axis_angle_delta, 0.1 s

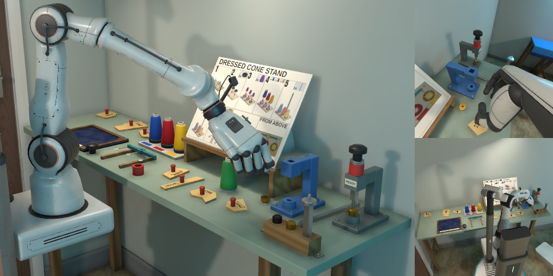R 459 -404 923, 39 13 -91, 4 -99 -13, 13, tips 25 42 155, 25 91 157, 9 62 105, -14 57 94, -31 56 85. Base. Camera -618 -1506 1490, 61 74 -30, 77 -64 0

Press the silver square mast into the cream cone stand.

position: -0.1 -5.0 -1.6; rotation: 0.17 0.98 -0.05 4.6; gripper: 1.3; thumb: 0.0 0.0 0.0; index: 0.0 0.0 0.0; middle: 0.0 0.1 0.0; ring: 0.0 0.0 0.0; little: 0.0 0.0 0.0
